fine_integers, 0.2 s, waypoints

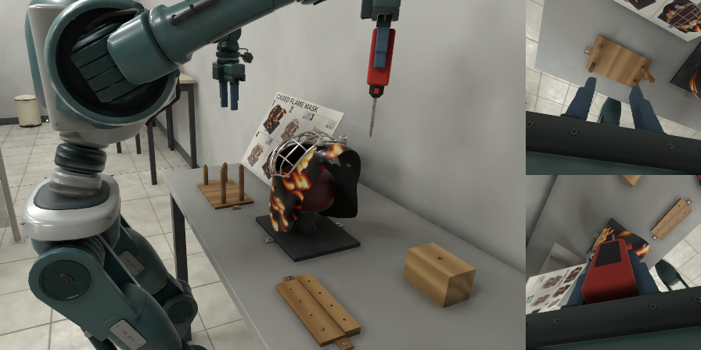R 546 -148 432, 1 0 -100, -55 -83 -1, 42. L 345 300 271, 1 0 -100, 30 -95 0, 46. Base. Camera 66 -847 489, 30 89 -35, 95 -32 2
54602,-14776,43224,-30048,9025,-86,4185,34535,29979,27136,31021,4786,125,4635,0,0,0

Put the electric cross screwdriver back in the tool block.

56163,-19019,41517,-29256,11345,-104,3186,34506,29986,27116,31026,4787,125,4635,13,4,-2
